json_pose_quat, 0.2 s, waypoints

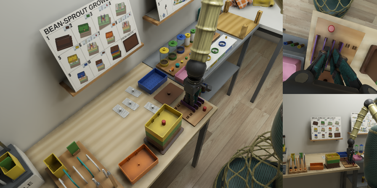R 526 -168 855, 0 0 -100, 51 86 0, 14. Base. Camera 519 550 1767, 23 -59 -77, -96 -26 -8
{"arm": {"position": [0.526, -0.168, 0.855], "rotation": [0.001, -0.262, -0.965, -0.001], "gripper": 0.014}, "base": [0.000, 0.000, 0.000]}

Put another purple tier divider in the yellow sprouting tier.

{"arm": {"position": [0.526, -0.167, 0.850], "rotation": [0.001, -0.262, -0.965, -0.002]}}
